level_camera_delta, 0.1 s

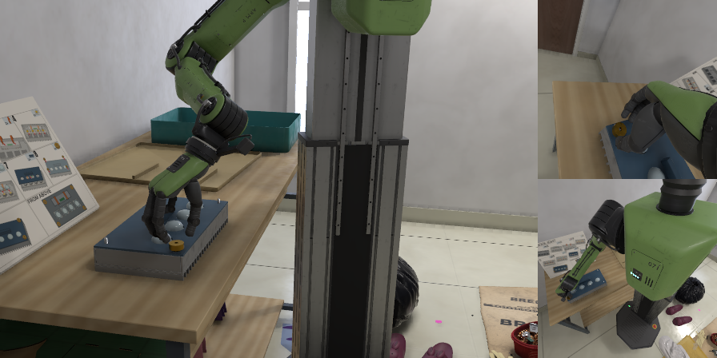R -159 376 929, -1 100 -1, -84 -2 -55, 33, tips 15 21 124, 24 69 125, 6 69 125, -10 41 65. Base. Camera 461, 0 28 96, 100 -2 0

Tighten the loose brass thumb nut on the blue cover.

R500504499500490500499t500502500i500502500m500502500r500499500 B500500500
